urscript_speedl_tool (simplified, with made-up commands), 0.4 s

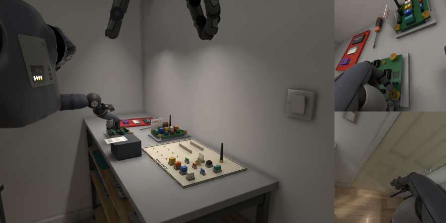R -9 -40 304, 0 100 0, 100 0 6, 96, tips 15 -12 123, 21 106 124, 4 106 125, -13 107 122, -28 104 102. L -277 373 1125, -1 100 -1, -56 -1 -83, 7, tips 16 -31 124, 15 -62 124, 7 -45 63, -10 -43 56, -22 -42 51. Base. Camera 414, 0 21 98, 100 0 0

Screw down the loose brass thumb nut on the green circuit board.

right: speedl(in_tool([0.000, 0.000, 0.000, 0.00, 0.00, 0.00]), a=5)
right: rq_move(0)
right: set_thumb([0.000, 0.000, 0.000])
right: set_index([0.000, 0.000, 0.000])
right: set_middle([0.000, 0.000, 0.000])
right: set_ring([0.000, 0.000, 0.000])
right: set_little([0.000, 0.000, 0.000])
left: speedl(in_tool([-0.001, 0.000, -0.002, 0.01, 0.00, 0.05]), a=5)
left: rq_move(222)
left: set_thumb([0.002, 0.024, 0.005])
left: set_index([-0.003, -0.019, 0.004])
left: set_middle([0.000, 0.000, 0.000])
left: set_ring([0.000, 0.000, 0.000])
left: set_little([0.000, 0.000, 0.000])
set_base([0.000, 0.000, 0.000])
